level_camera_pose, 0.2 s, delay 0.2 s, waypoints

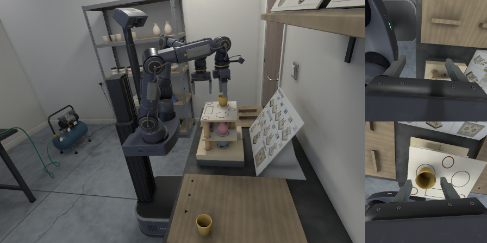R 160 339 954, 0 100 0, 5 0 -100, 64. L 72 408 1192, -2 99 -10, 98 0 -21, 90. Base. Camera 644, -5 45 89, 99 12 0
R540585488500600500505500400064 L518602548498599490598500479090 B500500500

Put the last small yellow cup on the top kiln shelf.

R539574484500600500506500400064
